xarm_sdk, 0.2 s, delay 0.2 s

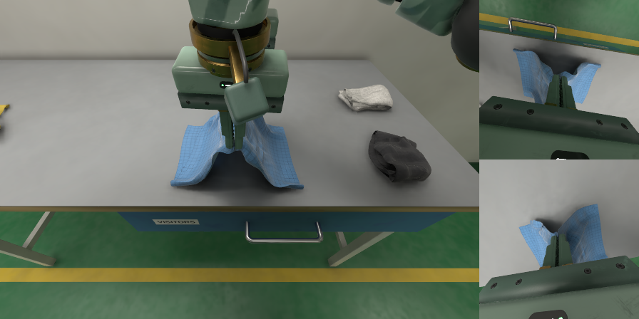R 642 -1 280, 6 3 -100, -8 -100 -3, 3. L 477 8 281, 9 0 -100, 8 100 0, 2. Base. Head 0 50. Camera 267 0 484, 64 0 -77, 0 -100 0
right.set_servo_cartesian([642.3, -1.2, 280.4, -178.1, -3.3, -4.5])
right.set_gripper_position(20)
left.set_servo_cartesian([476.5, 7.7, 281.3, 179.8, 4.9, 175.3])
left.set_gripper_position(19)
base.move(0.0, 0.0, 0.0)
head.move(0.0, 50.0)

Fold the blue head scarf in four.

right.set_servo_cartesian([656.8, -11.1, 330.5, -176.8, -6.6, -13.4])
right.set_gripper_position(0)
left.set_servo_cartesian([491.7, 22.4, 330.4, 178.0, 7.5, 166.2])
left.set_gripper_position(0)
base.move(-0.1, 0.0, 0.0)
